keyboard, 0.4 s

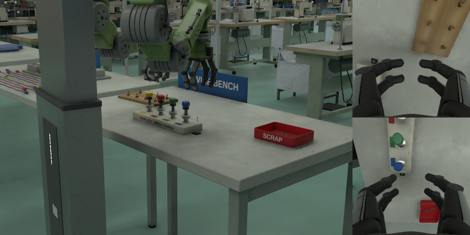R 79 332 1707, 0 100 0, 70 0 71, 60, tips 18 -38 147, 18 38 146, -18 38 147, -18 -38 147. L -81 383 2046, 0 100 0, 58 0 81, 28, tips 19 22 130, 18 -22 131, -18 -22 131, -18 22 130. Base. Camera 1313, 0 25 97, 100 0 0

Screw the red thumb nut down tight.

esc
